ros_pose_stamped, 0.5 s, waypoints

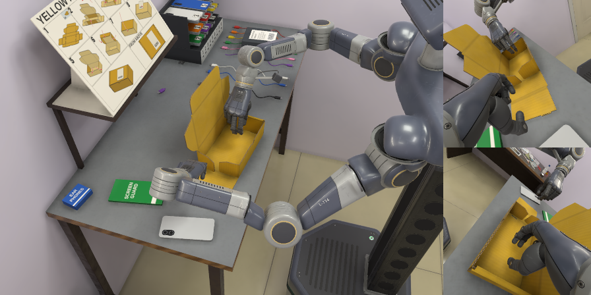R 512 -46 74, -1 0 -100, 12 99 0, 31, tips 15 24 124, 24 69 125, 6 70 125, -9 40 66, -21 39 58. L 564 238 71, -4 -17 -98, 1 99 -17, 25, tips 16 -19 106, 16 -75 108, 7 -44 74, -10 -40 66, -21 -39 60. Base. Camera 273 907 1005, 21 -65 -73, -96 -29 -2
right_pose: {position: {x: 0.5122, y: -0.0460, z: 0.0737}, orientation: {x: -0.060, y: -0.998, z: 0.001, w: 0.003}}
right_gripper: {position: 0.0307}
right_thumb: {thumb_x: 0.0154, thumb_y: 0.0241, thumb_z: 0.1244}
right_index: {index_x: 0.0238, index_y: 0.0695, index_z: 0.1253}
right_middle: {middle_x: 0.0060, middle_y: 0.0700, middle_z: 0.1250}
right_ring: {ring_x: -0.0095, ring_y: 0.0399, ring_z: 0.0659}
right_little: {little_x: -0.0211, little_y: 0.0395, little_z: 0.0580}
left_pose: {position: {x: 0.5641, y: 0.2376, z: 0.0715}, orientation: {x: -0.008, y: -0.996, z: 0.085, w: 0.020}}
left_gripper: {position: 0.0254}
left_thumb: {thumb_x: 0.0160, thumb_y: -0.0188, thumb_z: 0.1063}
left_index: {index_x: 0.0162, index_y: -0.0748, index_z: 0.1078}
left_middle: {middle_x: 0.0066, middle_y: -0.0437, middle_z: 0.0739}
left_ring: {ring_x: -0.0099, ring_y: -0.0403, ring_z: 0.0658}
left_little: {little_x: -0.0210, little_y: -0.0388, little_z: 0.0596}
base: {forward: 0.0000, left: 0.0000, turn_left: 0.000}

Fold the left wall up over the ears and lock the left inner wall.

right_pose: {position: {x: 0.5124, y: -0.0433, z: 0.0301}, orientation: {x: -0.061, y: -0.998, z: -0.001, w: 0.001}}
right_gripper: {position: 0.0310}
right_thumb: {thumb_x: 0.0155, thumb_y: 0.0236, thumb_z: 0.1245}
right_index: {index_x: 0.0233, index_y: 0.0697, index_z: 0.1252}
right_middle: {middle_x: 0.0060, middle_y: 0.0701, middle_z: 0.1250}
right_ring: {ring_x: -0.0095, ring_y: 0.0399, ring_z: 0.0654}
right_little: {little_x: -0.0212, little_y: 0.0395, little_z: 0.0598}
left_pose: {position: {x: 0.5621, y: 0.2463, z: 0.0422}, orientation: {x: -0.055, y: -0.995, z: 0.079, w: 0.005}}
left_gripper: {position: 0.0250}
left_thumb: {thumb_x: 0.0159, thumb_y: -0.0188, thumb_z: 0.1064}
left_index: {index_x: 0.0159, index_y: -0.0748, index_z: 0.1077}
left_middle: {middle_x: 0.0066, middle_y: -0.0436, middle_z: 0.0743}
left_ring: {ring_x: -0.0099, ring_y: -0.0404, ring_z: 0.0657}
left_little: {little_x: -0.0207, little_y: -0.0388, little_z: 0.0596}
